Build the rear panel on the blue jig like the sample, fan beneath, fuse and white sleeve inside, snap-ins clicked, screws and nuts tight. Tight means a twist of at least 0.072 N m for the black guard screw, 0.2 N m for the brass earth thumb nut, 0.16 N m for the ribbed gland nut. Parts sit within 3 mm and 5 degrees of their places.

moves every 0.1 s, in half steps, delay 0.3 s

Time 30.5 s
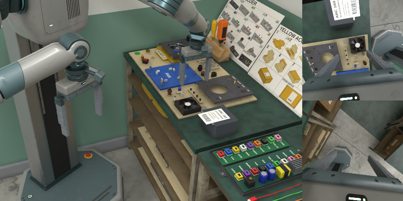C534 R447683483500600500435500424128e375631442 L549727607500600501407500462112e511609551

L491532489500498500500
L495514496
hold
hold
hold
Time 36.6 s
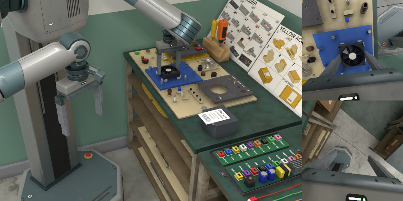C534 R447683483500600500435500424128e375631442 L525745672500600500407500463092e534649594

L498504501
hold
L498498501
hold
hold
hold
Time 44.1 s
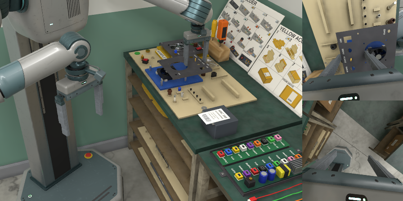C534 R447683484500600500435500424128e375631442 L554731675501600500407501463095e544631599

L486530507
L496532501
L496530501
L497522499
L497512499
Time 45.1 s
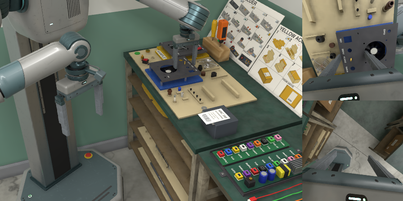C534 R447683484500600500435500424128e375631442 L546740680501600500407501463095e543640603

hold
hold
L497496502
L497498502
L497502502
L497506499
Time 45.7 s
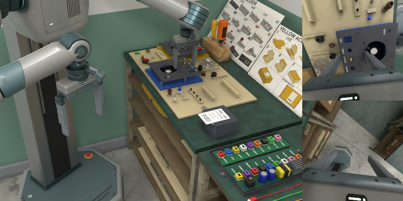C534 R447683484500600500435500424128e375631442 L546741680500600500407500463095e543639603

L497508499
L497508499
L497506499
hold
L497500499
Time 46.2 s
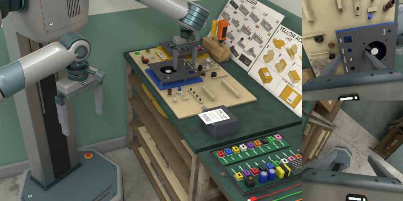C534 R447683484500600500435500424128e375631442 L546743680500600500407500463095e542641604

L497502499
L497504499
L498496501
hold
hold
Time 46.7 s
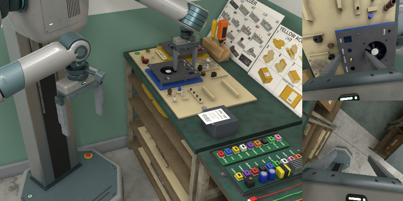C534 R447683484500600500435500424128e375631442 L546743680499600500407499463095e542641604

L497496499
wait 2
L496498501
L496502501501500497510
L496502501501500497509
hold
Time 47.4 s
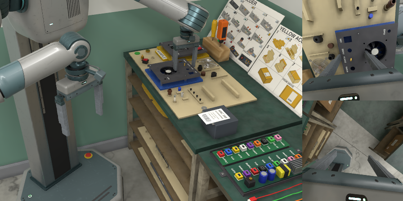C534 R447683484500600500435500424128e375631442 L546743680499600500407499463095e542641604

L498490501
L498480501
L500468500
L501458502
L513450513
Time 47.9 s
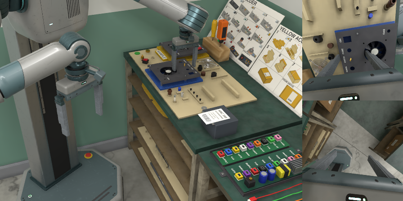C534 R447683484500600500435500424128e375631442 L546742680501600500407501463104e542641603

L532446529
L561454551
L586466570
L599474583
L603478585
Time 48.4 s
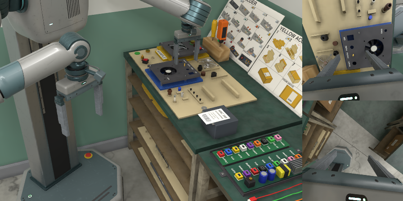C534 R447683483500600500435500424128e375631442 L551733684501600500407501463104e545635606

L598476581500500500500
L591478574
L576484562
L560490549
L540496531
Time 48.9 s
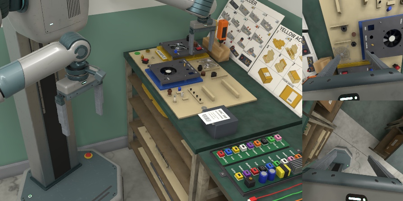C534 R447683484500600500435500424128e375631442 L572728701499600500407499463104e550633625

L522500519
L508500509
L502500503
hold
hold
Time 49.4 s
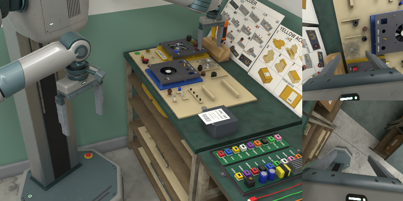C534 R447683484500600500435500424128e375631442 L581727709500600500407499463104e551634634

hold
L498514501
L501532502
L499548503
L500554500e491530516
L498564501e487532513
L497572499
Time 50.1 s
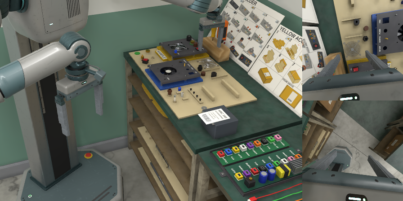C534 R447683484500600500435500424128e375631442 L582731709500600500407500463104e550637636

L497574499
L497566499
L498550501
L497534499
L497518499
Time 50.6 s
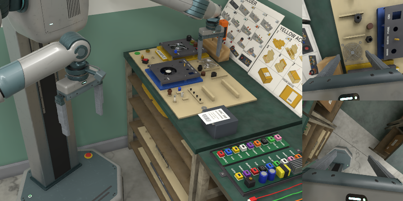C534 R447683484500600500435500424128e375631442 L582746709500600500407500463104e547645640

hold
hold
hold
L497496499500500500477
hold
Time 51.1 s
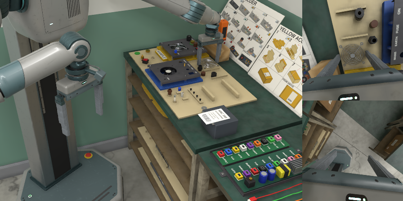C534 R447683484500600500435500424128e375631442 L582752709500600500407500463104e545649642

hold
hold
hold
L498498501
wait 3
L497484499
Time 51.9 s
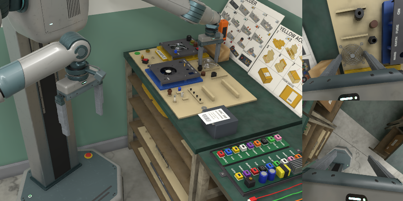C534 R447683484500600500435500424128e375631442 L582752709500600500407500463090e545649642

L497470499
L497448499
L497430499
L499414498e522448478
L497408499e522442478
L497412499
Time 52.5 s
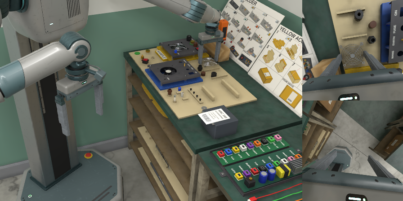C534 R447683484500600500435500424128e375631442 L582747709500600500407500463090e547645639

L493422500
L477438487
L452458472
L424482452
L404506439
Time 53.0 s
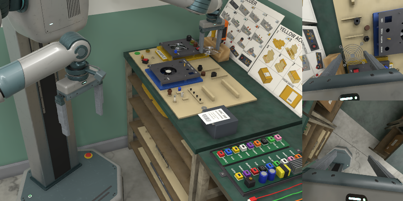C534 R447683484500600500435500424128e375631442 L581729709500600500407500463090e551633634

L393520430e487504417
L387526429
L387524429
L388524431
L388526431
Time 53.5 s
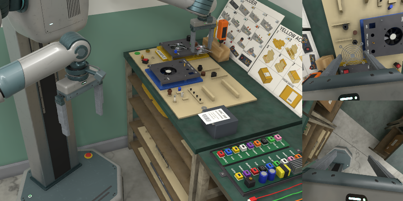C534 R447683484500600500435500424128e375631442 L564728698501600500407501463090e549632618

L388526431
L389526432
L396524435
L410526445
L431528458
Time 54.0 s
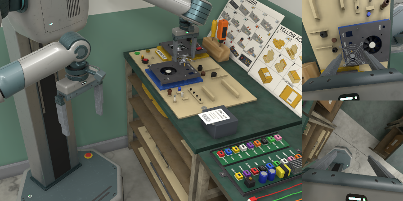C534 R447683484500600500435500424128e375631442 L540734682501600500407501463090e543637602

L457526476
L481522489
hold
hold
L498500501
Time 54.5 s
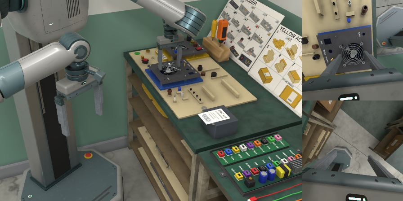C534 R447683483500600500435500424128e375631442 L525740672500600500407500463090e538643595

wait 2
L498500501
L499502498
L499506498
L499506498
L498506501
hold
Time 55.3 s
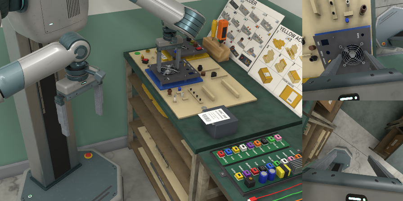C534 R447683484500600500435500424128e375631442 L525741672500600500407500463090e538643595

hold
L498500501
hold
hold
hold
hold
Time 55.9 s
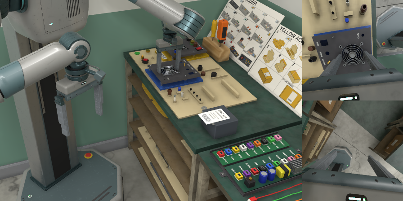C534 R447683483500600500435500424128e375631442 L525743672500600500407500463090e538644595

L501500502500500500510
L501500502500500500509
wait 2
L498498501
L498486501
L500472500500500500460
L512462485500500500460
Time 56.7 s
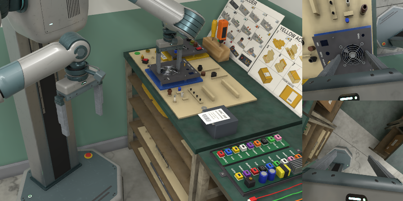C534 R447683483500600500435500424128e375631442 L525743672500600500407500463099e538644595

L527462465499500498460
L549476433499500498462
L565494410500500500500
L578506394
L582510392
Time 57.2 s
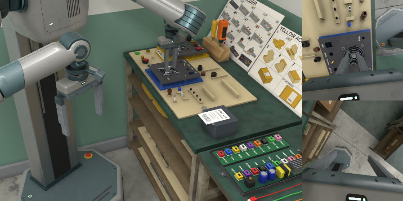C534 R447683484500600500435500424128e375631442 L529736667500600500407500463021e538637590

L578512397
L571516409
L554526430
L539534450
L521532474
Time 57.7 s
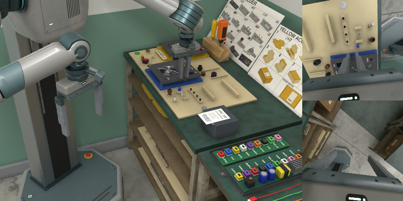C534 R447683483500600500435500424128e375631442 L546739644500600500407500463021e531626575

L510524486e486528493
L503512498
hold
hold
hold
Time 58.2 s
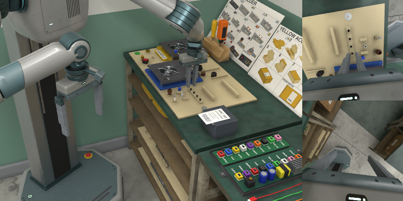C534 R447683483500600500435500424128e375631442 L551745637500600500407500463021e528629572

L499508503
L499516503
L499522503
L499520503
hold
hold
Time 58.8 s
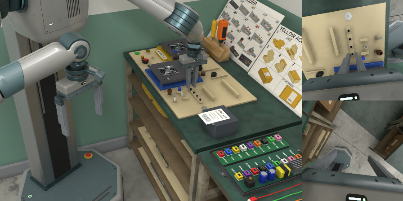C534 R447683483500600500435500424128e375631442 L551747637500600500407500463021e528631572

hold
L498498501500500500486
hold
hold
hold
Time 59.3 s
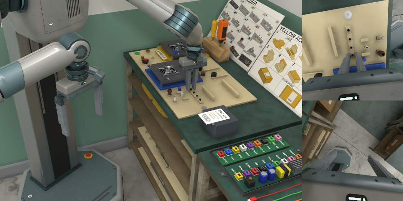C534 R447683483500600500435500424128e375631442 L551749638500600500407500463021e528633573

hold
L500500500500500500497
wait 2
L498488501
L498474504
L486456514
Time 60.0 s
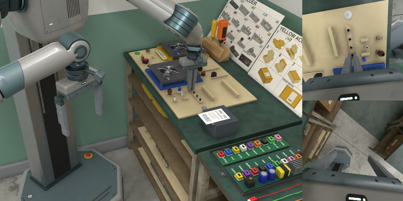C534 R447683483500600500435500424128e375631442 L551749638500600500407500463008e528633572

L468446531
L443446558
L421454580
L406466597
L401474600
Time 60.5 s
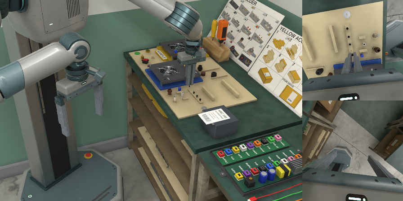C534 R447683483500600500435500424128e375631442 L547740642500600500407500463008e529629572

L399480601
L400486599
L404492594
L412496588
L428504572
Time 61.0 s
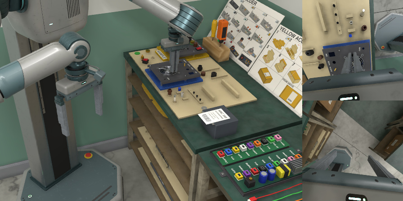C534 R447683483500600500435500424128e375631442 L526735662500600500407500463008e534638584

L444510557
L466516532
L482516517
hold
L497506502
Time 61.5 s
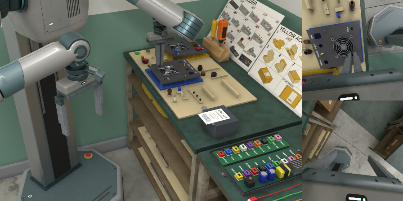C534 R447683484500600500435500424128e375631442 L512736677500600500407500463008e537650599

hold
hold
hold
L498500501
L497504499
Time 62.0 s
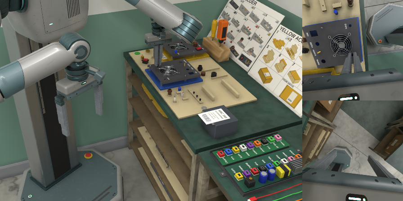C534 R447683484500600500435500424128e375631442 L511737678500600500407500463008e536651600

L497506499
L497508499
hold
hold
hold
hold
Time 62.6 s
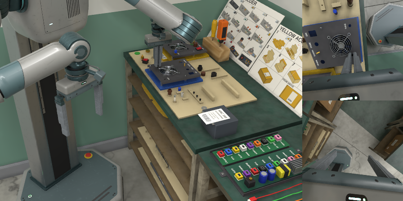C534 R447683483500600500435500424128e375631442 L511739677500600500407500463008e536652600

L501500502
L501502502
L501506502
L499508503
L498508501
L498506501
L498504501
L496504501500500500505
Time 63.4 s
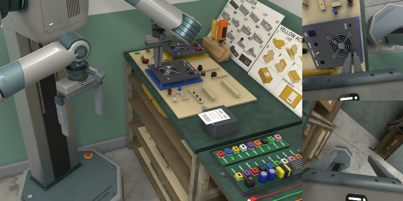C534 R447683483500600500435500424128e375631442 L511740678500600500407500463008e536652600

L498504501
L498498501
hold
hold
hold
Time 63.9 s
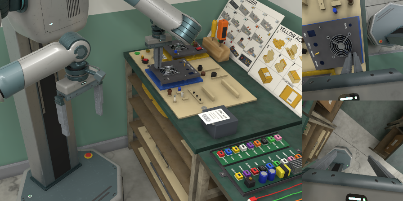C534 R447683483500600500435500424128e375631442 L511741678500600500407500463008e535653600

hold
hold
L498498501500500500510
L498498501500500500509
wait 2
L498496501
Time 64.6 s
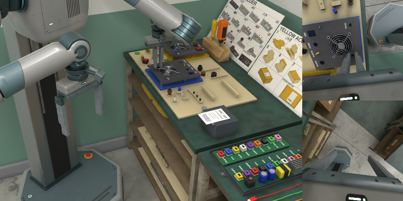C534 R447683483500600500435500424128e375631442 L511741678500600500407500463017e535653600

L498488501
L508480490500500500504
L524470474
L548474446
L572488418
L591506398
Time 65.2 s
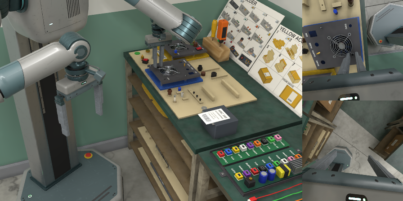C534 R447683484500600500435500424128e375631442 L513738676500600500407500463021e536650598

L598514388
L601518389
L601520389
L597522394
L591524398
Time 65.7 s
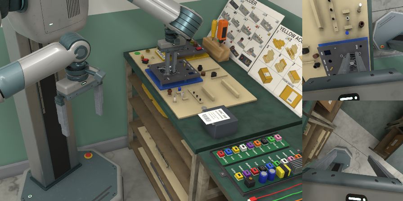C534 R447683483500600500435500424128e375631442 L531738655500600500407500463021e532635579

L579524413
L565520428
L546516450
L529510468
L516504484
